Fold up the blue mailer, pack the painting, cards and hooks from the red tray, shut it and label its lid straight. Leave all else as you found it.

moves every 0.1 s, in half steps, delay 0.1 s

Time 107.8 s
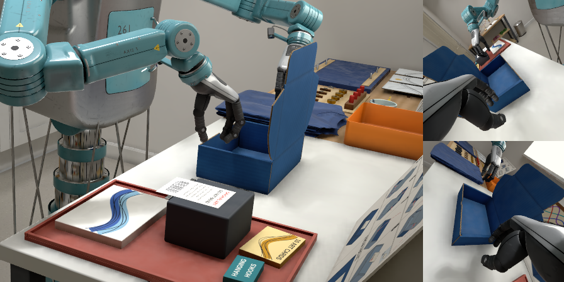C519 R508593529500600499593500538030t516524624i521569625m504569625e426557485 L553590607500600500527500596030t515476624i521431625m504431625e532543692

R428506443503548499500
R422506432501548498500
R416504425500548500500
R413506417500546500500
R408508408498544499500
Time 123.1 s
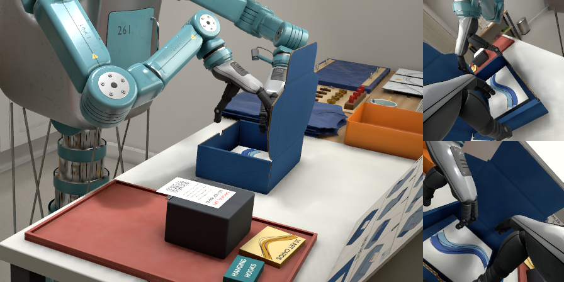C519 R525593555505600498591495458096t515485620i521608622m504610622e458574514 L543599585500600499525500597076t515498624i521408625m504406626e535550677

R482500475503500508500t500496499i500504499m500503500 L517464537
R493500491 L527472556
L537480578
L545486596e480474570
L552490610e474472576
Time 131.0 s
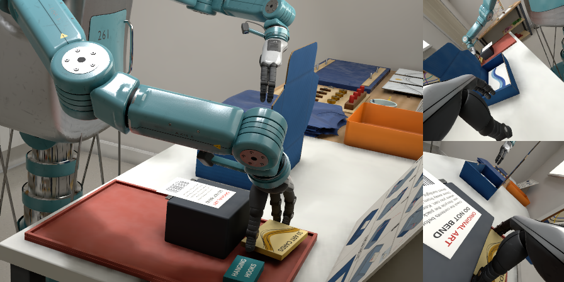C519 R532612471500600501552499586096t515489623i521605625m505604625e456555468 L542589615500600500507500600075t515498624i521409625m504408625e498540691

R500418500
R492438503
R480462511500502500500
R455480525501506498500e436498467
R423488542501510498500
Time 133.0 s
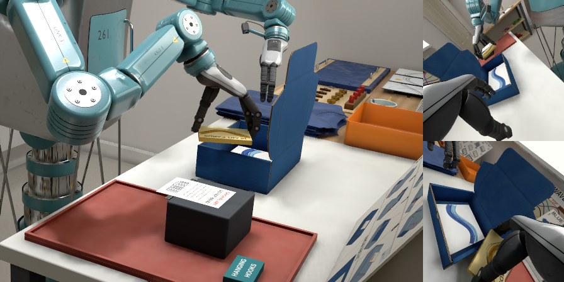C519 R516590538501600501600499501096t515489623i522604625m505604625e455570479 L542589616500600500507500600075t515498624i521409625m504408625e498540691

R542512567500542500500
R540516555500538500500
R535518542498534499500
R527516530498526499500
R514508514500514500500
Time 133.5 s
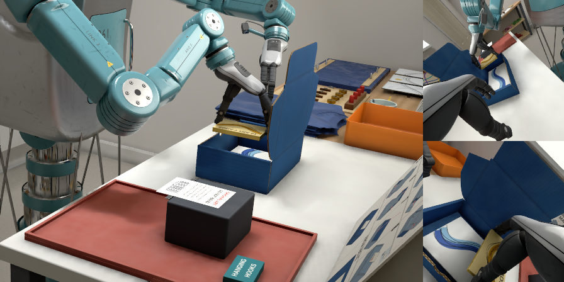C519 R526593555501600500593499464096t515489623i522604625m505604625e469573505 L542589616500600500507500600075t515498624i521409625m504408625e498540691

hold
hold
hold
R503530499
R505556498e486514492
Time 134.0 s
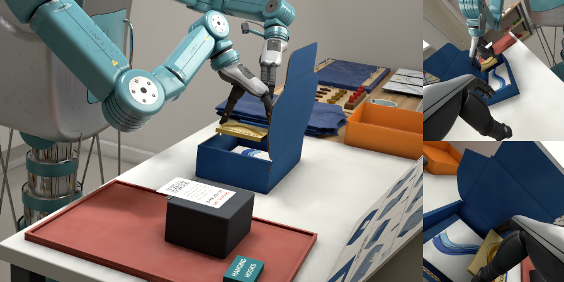C519 R528594557501600500591499458096t515489623i521604625m505604625e470573509 L542589615500600500507500600075t515498624i521409625m504408625e498540691

R506564496e484514491
R506554496
R503546499
R500538500
R500530500
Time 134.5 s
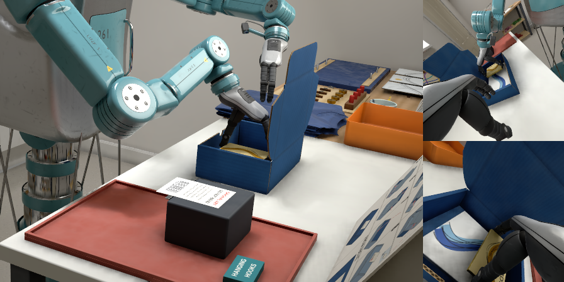C519 R529608556501600499591499459096t515489623i521604625m505604625e466577507 L542589616500600500507500600075t515498624i521409625m504408625e498540691

R500526500
R500516500
R500510500
Rt501517503i499490502
hold
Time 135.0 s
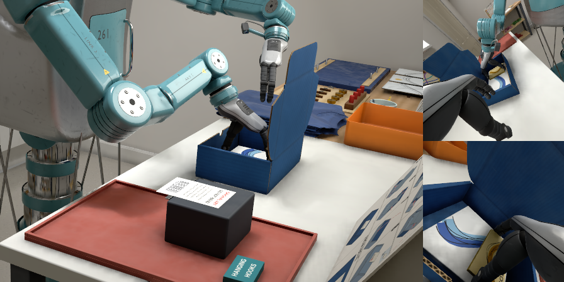C519 R529614556501600500591499458096t515488623i521604625m505604625e464578508 L542589615500600500507500600075t515498624i521409625m504408625e498540691

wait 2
Rt501513503i499492502m500495500
Rt500504501i500497501m500498500
Rt500499500i500501500m500501500
Rt500499500i500501500m500501500
Rt500499500i500501500m500502500
Rt500499500i500502500m500503500
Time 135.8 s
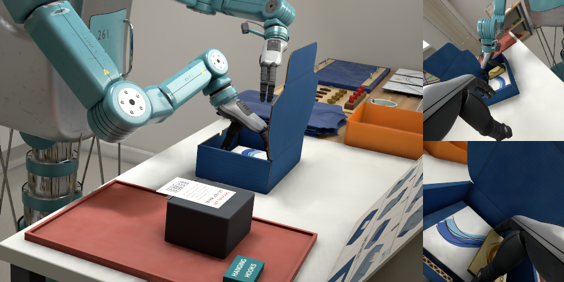C519 R529614556501600499591499459096t515486622i521606624m504605625e464578508 L542589615500600500507500600075t515498624i521409625m504408625e498540691

Rt500496499i500505498m500506498
Rt500494497i500505497m500509495
Rt500496498i500504498m500506496
Rt500499499m500501499
Rt500501500i500502498m500498501
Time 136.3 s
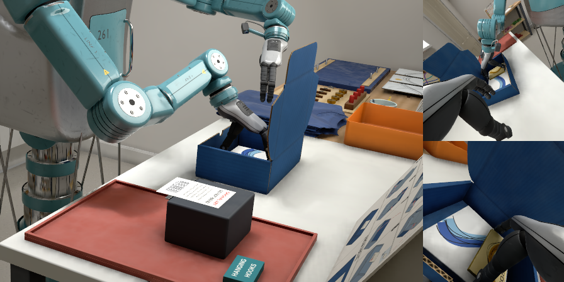C519 R529614556501600500591499458096t515481620i521609623m504614621e464578508 L542589615500600500507500600075t515498624i521409625m504408625e498540691

Rt500501500m500498502
Rt500501500
hold
hold
R500498500
R500496500
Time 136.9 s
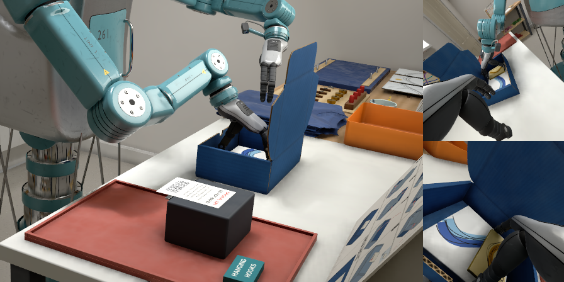C519 R529614556501600500591499458096t515483620i521607623m504612623e464578508 L542589615500600500507500600075t515498624i521409625m504408625e498540691

R500492500
R500486500
R500466500
R500450500
R500462500
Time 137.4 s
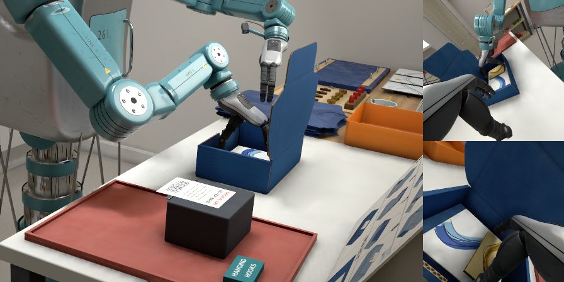C519 R529609556501600500591499459096t515483620i521607624m504612623e465578508 L542589615500600500507500600075t515498624i521409625m504408625e498540691

R500486500
hold
hold
R498472499t500503502i500496502m500496502e512488496
R494444498t500508504i500491502m500490503e519480495
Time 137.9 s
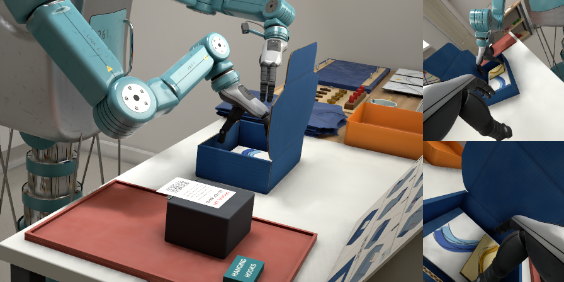C519 R529606556501600500591499458096t515483620i521607624m504612623e466576508 L542589615500600500507500600075t515498624i521409625m504408625e498540691

R490440494t500513504i500488502m500487502
R483452489t500513502i500490500m500488500
R463466463i500490500m500488500
R448476442t500508500i501497500m500488500e482488432
R461488454i501496500m500495500e489484442
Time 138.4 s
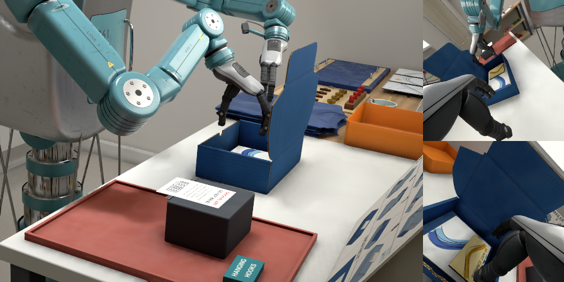C519 R523592551502600500591498459078t515498624i521590626m504593625e468573504 L542589616500600500507500600075t515498624i521409625m504408625e498540691

R484494481t500505500i500497500m500496500
Rt500505500
R502500501t500501500i500501500m500499500
Rt500507500i500496500m500497500
Rt500502500i500499500m500499500 B500505496
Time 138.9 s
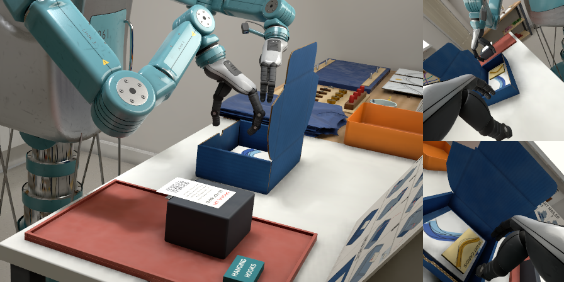C519 R520591547501600500591499459068t515505624i521588626m504587625e467571497 L542589616500600500507500600075t515498624i521409625m504408625e498540691

Rt500509500i500496500m500497500 B501516486
Rt500499500i500501500m500501500 B503532472
B505544461
B505550456
B505549457
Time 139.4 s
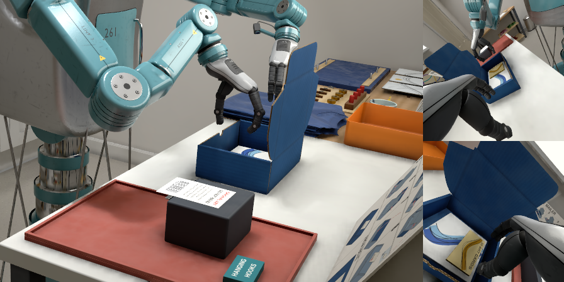C519 R521591551501600499587499450063t515508624i521586626m504587625e464571504 L550589618500600500516500599075t515498624i521409625m504408625e510540695

B504540464
B502526477
B501510491
hold
hold
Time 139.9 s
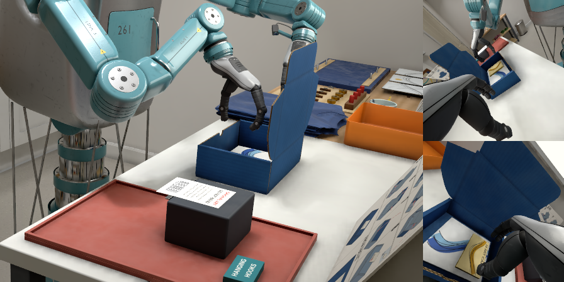C519 R523591556501600499582499442064t515507624i521586626m504587625e462571517 L557589620500600500525500597075t515498624i521409625m504408625e528540701

hold
hold
hold
hold
R470500436500494500500
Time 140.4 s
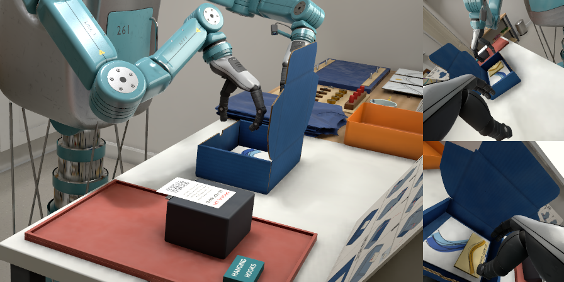C519 R523591556501600499582499443064t515507624i521586626m504587625e462571516 L557589619500600500525500597075t515498624i521409625m504408625e528540701

R440500372500488500500
R425500344500486500500e359470374
R428500352500486500500
R435498363500486500500
R437498369500488500500
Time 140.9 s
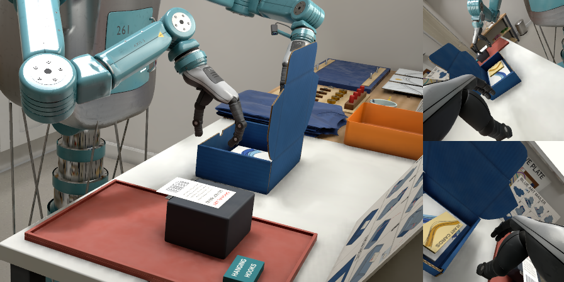C519 R510591527501600499587499450064t515507624i521586626m504587625e436566493 L557589619500600500525500597075t515498624i521409625m504408625e528540701

R441500375499488502500
R446500383499490502500
R452500394500492500500
R456500402500492500500
R462500413500492500500
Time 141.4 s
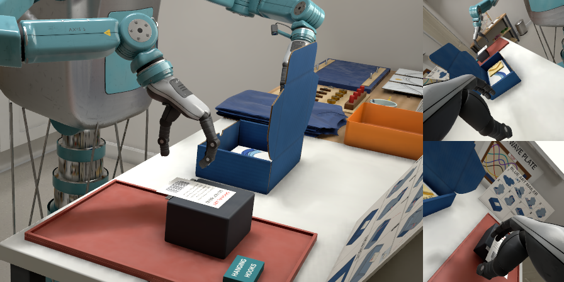C519 R495591493501600499592499461064t515507624i521586626m504587625e404545480 L557589619500600500525500597075t515498624i521409625m504408625e528540701

R466498424500494500500
R474500436500496500500
R481500445
R498502445500498500500
R520504439
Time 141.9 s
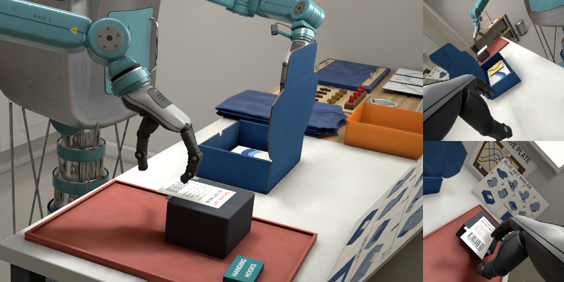C519 R488591476501600500594499465064t515507624i521586626m504587625e393530480 L557589619500600500525500597075t515498624i521409625m504408625e528540701

R549506432
R571508425500498500500e572574497
R593508421
R605510422
R613512429
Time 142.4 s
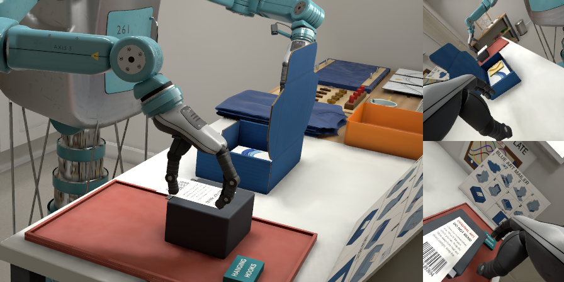C519 R505593456501600501594499466064t515507624i521586626m504587625e408544479 L557589619500600500525500597075t515498624i521409625m504408625e528540701

R611510439
R575504464
R529500486
hold
hold
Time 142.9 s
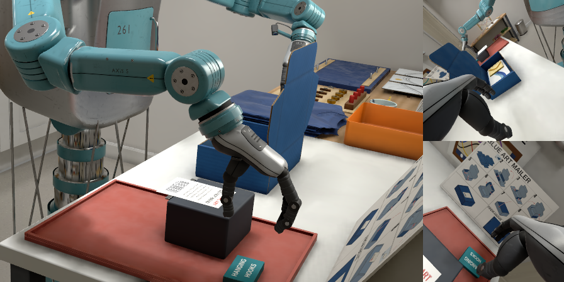C519 R523594446501600500594499466064t515507624i521586626m504587625e436550484 L557589619500600500525500597075t515498624i521409625m504408625e528540701

hold
R501536498
R497570497
R494582498
R496568498
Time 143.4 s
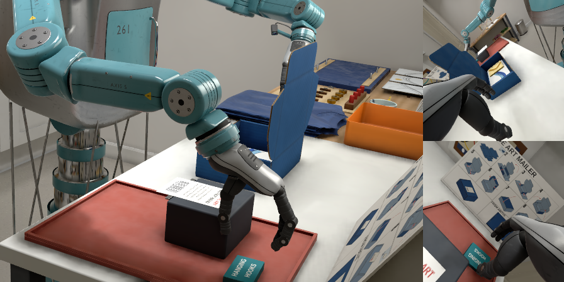C519 R523604445501600500594499466064t515507624i521586626m504587625e436552485 L557589619500600500525500597075t515498624i521409625m504408625e528540701

R497554501
R498542499
R500534500
R500526500
R500514500
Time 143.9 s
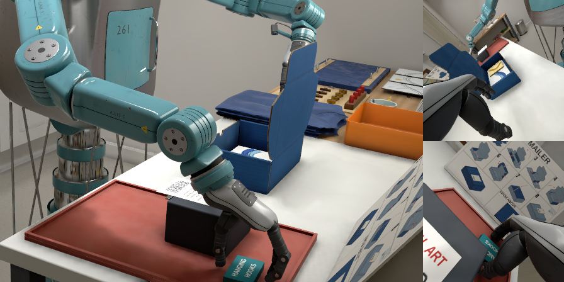C519 R523616445501600500594499466064t515507624i521586626m504587625e438557488 L557589619500600500525500597075t515498624i521409625m504408625e528540701

hold
hold
Rt500503500i500499500m500497500
Rt500509500i500493500m500492500
Rt500512500i500489500m500488500
Rt500512500i500489500m500488500
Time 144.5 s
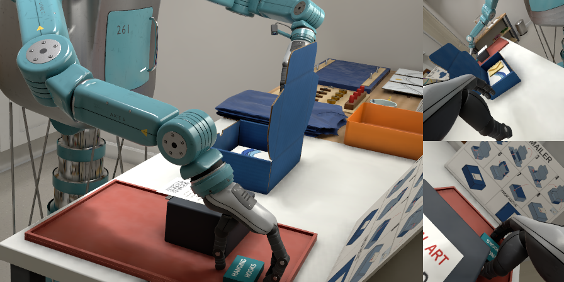C519 R523616445501600500594499466059t515508624i521582626m504582625e439557488 L557589619500600500525500597075t515498624i521409625m504408625e528540701

Rt500511500i500488500m500488500
Rt500511500i500487500m500488500
Rt500506500i500486499
Rt500504499i500497499m500500499
Rt501512498i500495498m500499498
Rt501519497i499492497m500497498
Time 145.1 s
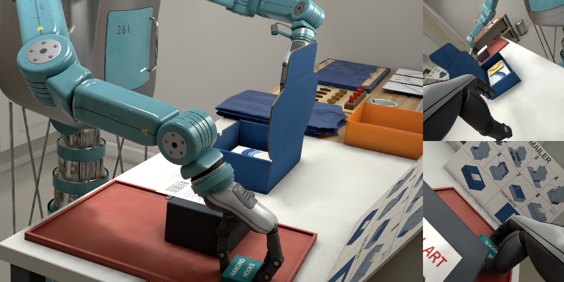C519 R523616445501600500594498466041t515513625i521569627m504569626e439557488 L557589619500600500525500597075t515498624i521409625m504408625e528540701

R499502502i499490497m500495498
R500486500t501520497i499487497m500492498
R500464500i500487497
R500432500t502519497
R500414500e483466478
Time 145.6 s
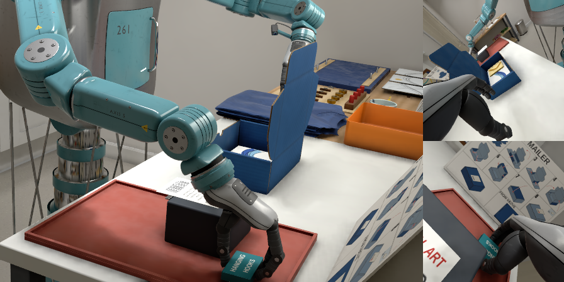C519 R523615445501600500594499466039t515515624i521570626m504570625e437557488 L557589619500600500525500597075t515498624i521409625m504408625e528540701

R501412498e487464478
R497426501
R486450507
R467472517
R432486535
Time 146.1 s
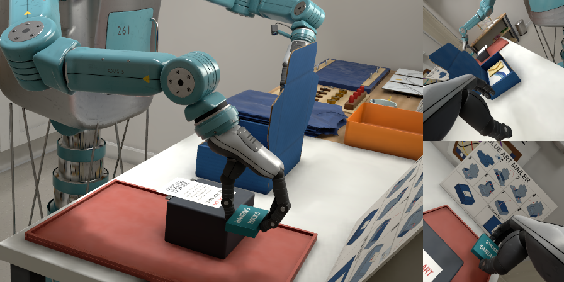C519 R522594446501600499594499466039t515515624i521569626m504570625e433550483 L557589619500600500525500597075t515498624i521409625m504408625e528540701

R401490553502502501500
R377492569
R372494575
R386494574502500501500
R412496568
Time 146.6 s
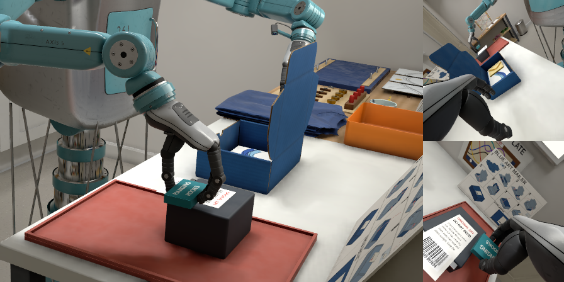C519 R496591459501600499594499465039t515515624i521569626m504570625e401539479 L557589619500600500525500597075t515498624i521409625m504408625e528540701

R454498559
R496500559502502501500
R533502584
R557500620502502501500e550596494
R579498657502502501500e594636502
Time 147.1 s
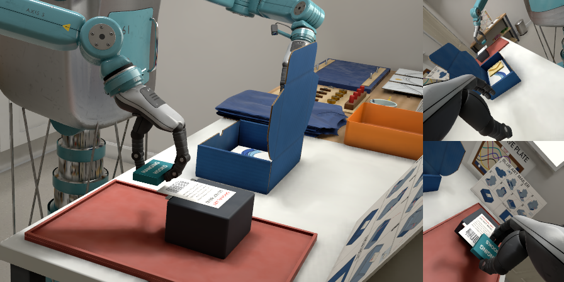C519 R487591477501600499593499464039t515515624i521569626m504570625e392528480 L557589619500600500525500597075t515498624i521409625m504408625e528540701

R590498681500502500500
R595498690500502500500
R593498691500502500500
R590498688500502500500e691582599
R586498682500502500500e676550615
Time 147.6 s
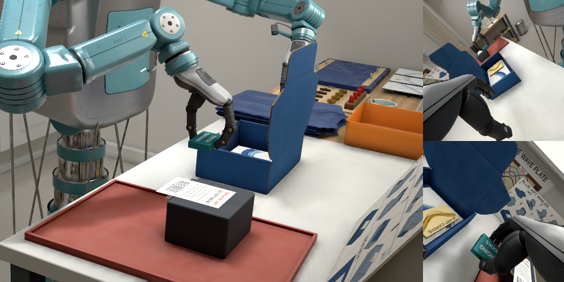C519 R508590523501600500592499462039t515515624i521569626m504570625e429564490 L557589619500600500525500597075t515498624i521409625m504408625e528540701

R575498656500502500500e641526611
R563500627e604510600
R551504598500502500500e574498578
R546510579e558484554
R544518561e545482542
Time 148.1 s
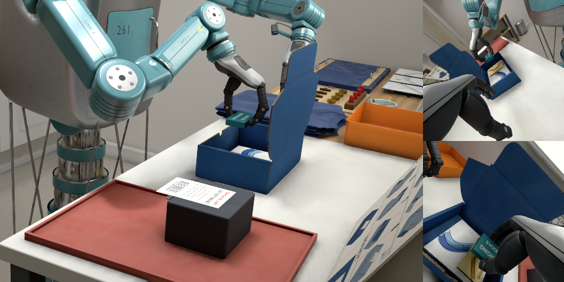C519 R526591561500600499591500460039t515515624i521569626m504570625e463570517 L557589619500600500525500597075t515498624i521409625m504408625e528540701

R544522550503502499500e533492541
R530516532
R512506513
hold
hold
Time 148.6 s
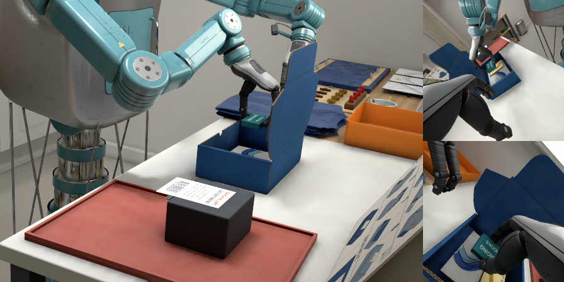C519 R535594572500600500591500458039t515515624i521569626m504570625e471568526 L557589619500600500525500597075t515498624i521409625m504408625e528540701

hold
R503528497
R506556496
R506564496
R505554498
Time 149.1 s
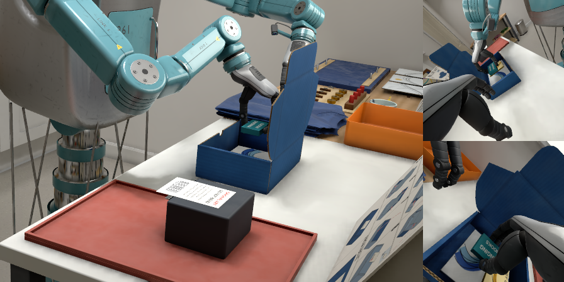C519 R535600572500600500591500458039t515515624i521569626m504570625e469570526 L557589619500600500525500597075t515498624i521409625m504408625e528540701

R503546499
R501538498
R500532500
R500526500e496502500
R499516502
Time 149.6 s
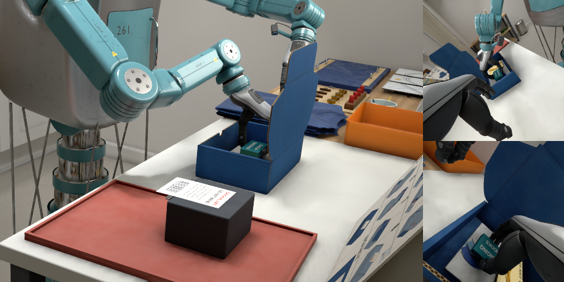C519 R536611571500600500591500458039t515515624i521569626m504570625e465574526 L557589619500600500525500597075t515498624i521409625m504408625e528540701

R500510500
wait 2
Rt500515498i499491498m500495499
Rt500505500i500497500m500498500
R500502500t500499500i500501500m500501500
Rt500499500i500501500
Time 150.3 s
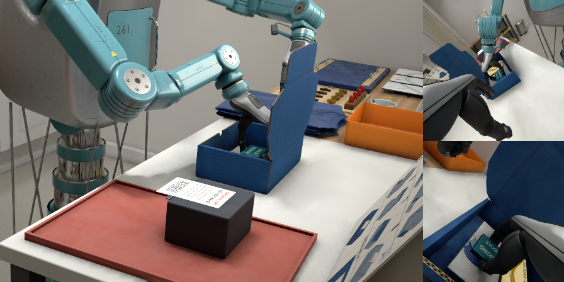C519 R536614572501600500591499458041t515514625i521570626m504570626e465574526 L557589619500600500525500597075t515498624i521409625m504408625e528540701

Rt500499500i500502500m500502500
Rt500498500i500503500m500503500
Rt500495500i500508500m500508500
Rt500491499i500516499m500514499
Ri500516499m500513499
Ri500512499m500510500
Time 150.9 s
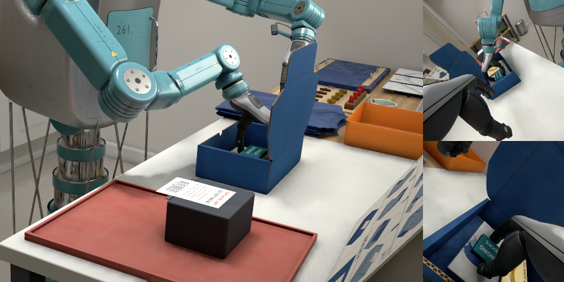C519 R536614572501600500591499458060t515506624i521582625m504581625e465574526 L557589619500600500525500597075t515498624i521409625m504408625e528540701

Rt501500500i500502500
Rt500503501i500498501m500501501
R500498500t500510500i500492500m500497500
R500492500t501516500i500489500m500494500
R500484500t501518498i500488499m500493499
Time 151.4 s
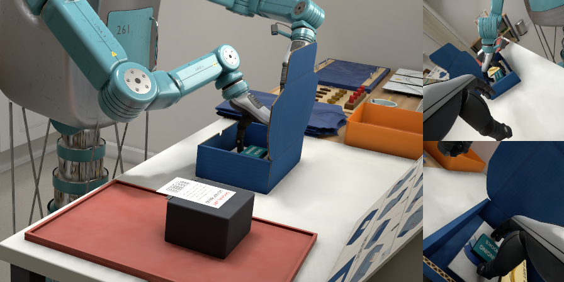C519 R536614572501600500591499458059t515510624i521583625m504585625e465574526 L557589619500600500525500597075t515498624i521409625m504408625e528540701

R500466500t500497500i500502500m500500501
R500450500i500506500m500502500
R500462500t499489501i500507501
R500486500t500495500i500503500m500501500
Rt500499500
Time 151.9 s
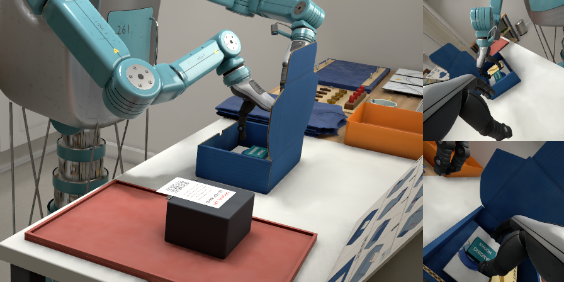C519 R536606572501600500591499458059t515510624i521584626m504583625e467572526 L557589619500600500525500597075t515498624i521409625m504408625e528540701

Ri500499500
hold
R496484498499500497500t500506500i500494500m500494500 Lt500494500i500506500m500505500
R488456497496500494500t500512500i500489500m500489500 Lt500489500i500511500m500511500
R483432493495500491500t500512500i500488500m500488500e511480483 Lt500488500i500512500m500512500
R483422493495500491500t500501500i500499500m500499500 Lt500489500i500512500m500512500
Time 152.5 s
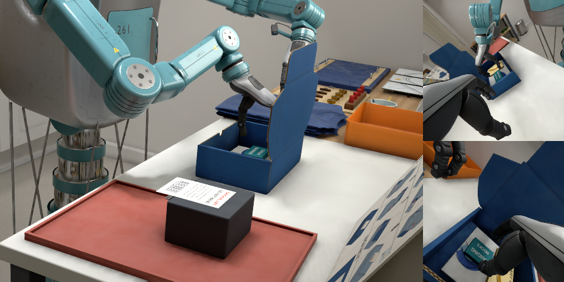C519 R535601571503600499591497458048t515515624i521578625m504578625e467571525 L557589619500600500525500597064t515493624i521414625m504413626e528540701

R485416490496500490500t500504499i500497499m500498499 Lt500490500i500510500m500511500
R488408487494500489500t500501500i500497500m500497500e521464485 Lt500492500i500505500m500506500
R492398484493500486500t500503500m500495500e532438474 L494500493t500498500i500503500m500504500
R493390484491500485500t500499500i500501500m500501500e538410464 L486502481500502500500i500501500m500501500
R494390483492500484500t500508499i500496499m500498499e536392460 L474506463500506500500t500496499i500505499m500503499
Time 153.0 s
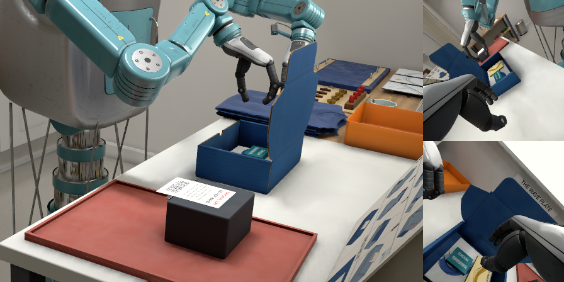C519 R532578568514599494590485459034t515521624i521571625m504571625e473561520 L557589619500600500525500597037t516479624i521428625m504428626e528540701

R495392481492500484500t500501500i500498500m500499500e527384461 L462508446500510500500t500498500i500501500m500501500
R495404481495500487500t500502500m500499500e517390468 L451510430500512500500t500496500i500502500m500501500
R499418482495500491500t501507499i500495499m500497500e507402473 L445512424500512500500t499500500i500498500m500499500
R513436477496500494500t500501500i500499500m500499500e498414473 L447516429500512500500
R537450468496500494500t500498501i500502501e490426472 L455518436500510500500t500501500
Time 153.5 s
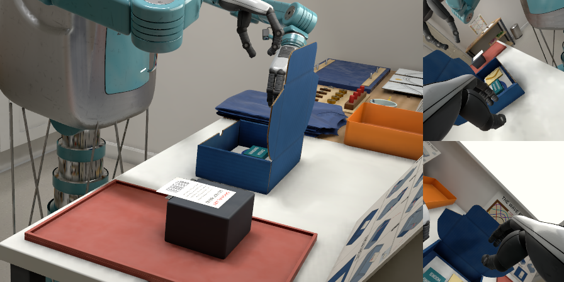C519 R531552563527596488587471460027t515526624i521568625m504569625e479534511 L547592604500600500533500594032t515477624i521430625m504429625e532544692

R561462456i500503501e487454478 L467522454500506500500
R580470451499500497500e490476487 L483524474498504499500
R571478458e494490493 L491532490
R545490473e497498497 L497542497
R522508487e499506497 L500552500
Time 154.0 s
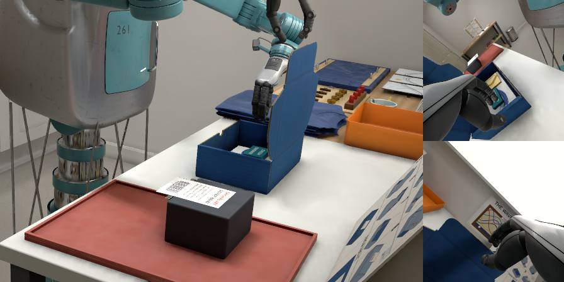C519 R545542554529595486586468461029t515524625i521569626m504569625e477522506 L539597593500600500538500592034t515477624i521429625m504429625e533548683

R509526495 L502558501
R501540498501500498500 L499548502
R499546502 L500524500
R499540502
L500500500
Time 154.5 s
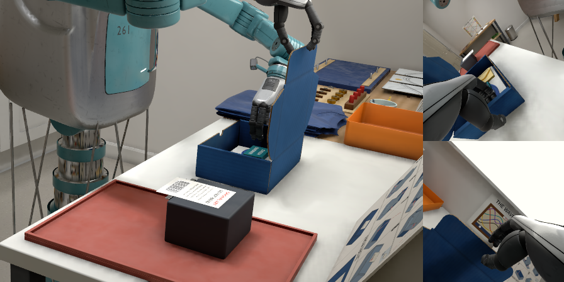C519 R549549551530594487586467461029t515524625i521569626m504569625e476526506 L539609593500600500538500592034t515477624i521429625m504429625e532553682

hold
hold
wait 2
Rt500507500i500494500m500496501 Lt500495500i500504500m500505500
hold
Rt500506500i500494500m500495500 Lm500505500
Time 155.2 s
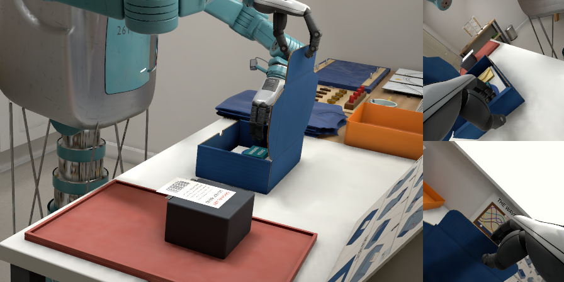C519 R549551551530594487586467461027t515526625i521568626m504568625e476528505 L539609593500600500538500592032t515476624i521430625m504430625e532553682

Rt500506500i500494500m500494500 Lt500496500i500503500m500505500
Rt500505500i500494500m500494500 Li500503500m500505500
Rt500505500i500494500m500494500 Lt500496500i500503500m500505500
Rt500506500i500493500m500494500 Lt500496500i500504500m500505500
Rt500506500i500493500m500494500 Lm500505500
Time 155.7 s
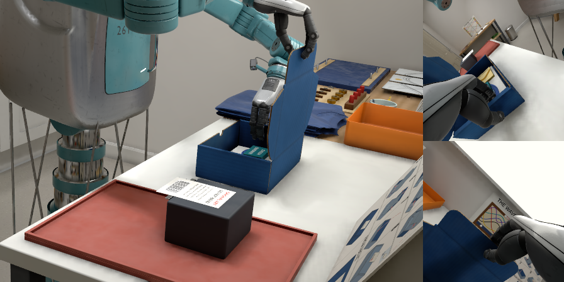C519 R549551551530594487586467461007t516536625i521557626m504558626e476528506 L539609593500600500538500592017t516469624i521435625m504439625e532553682

Rt500506499i500494499m500494499 Lt500496500i500504500m500505500
Rt500506498i500494498m500498499 Lt499496500i500504500m500501500
R500502500t501516494i499489495m500497498 Lt499496500i500504500m500500499
Rt502525489i498484492m500494496 Lt500501500i500504500
Rt503526488i498483492m500493496 Li500504500
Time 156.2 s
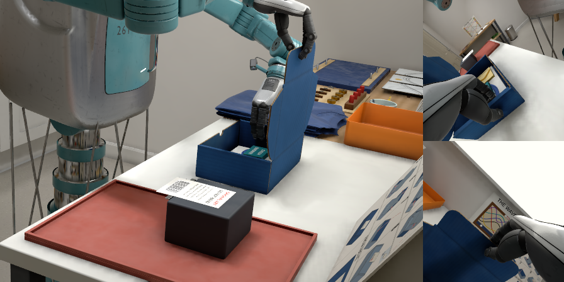C519 R549551551530594487586467461000t515540625i521553626m504554625e476528506 L539609593500600500538500592009t515465625i521441625m504441625e532553682

Rt503526488i499482492m501492496 Lt500499500i500499500
Ri500481492 Lt501489497i500505498m500503499
Lt502479493i500511496m501506498
Lt503475489i499516493m501509496
hold
